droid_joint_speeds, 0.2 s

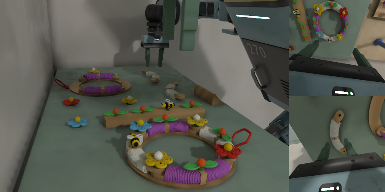R joints 123 83 -95 131 -94 86 -52, 381 -371 67, 2 -1 -100, 99 17 2, 45. L joints 152 55 -98 109 112 -100 55, 461 276 256, 0 0 -100, 0 100 0, 110. Torso joints 323. Base. Camera 574 700 305, -14 -93 -33, -99 14 2

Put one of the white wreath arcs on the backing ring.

[-0.09, 0.08, -0.04, 0.08, -0.08, -0.11, 0.19, 0.59, 0.00, 0.00, 0.00, 0.00, 0.00, 0.00, 0.00, 0.00, 0.000, 0.000, 0.000, 0.00]
